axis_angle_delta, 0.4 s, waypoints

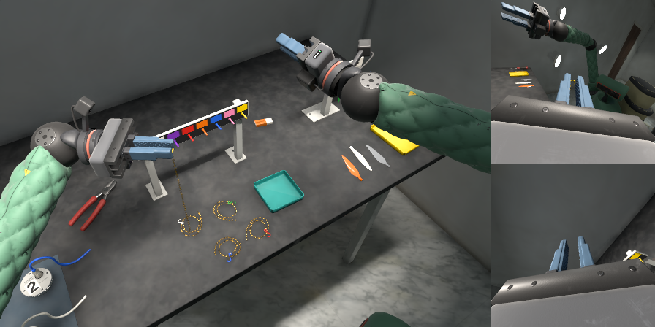R 573 305 451, 54 84 4, 48 -27 -83, 20. L 299 457 370, 22 -97 4, -98 -22 2, 11. Camera -78 190 845, 62 19 -76, 29 -96 0

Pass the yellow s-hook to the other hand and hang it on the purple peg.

right position: -8.8 5.2 0.4; rotation: -0.37 -0.66 0.66 26.0
left position: -0.1 0.0 0.0; rotation: 0.43 0.85 -0.31 0.1; gripper: 0.9
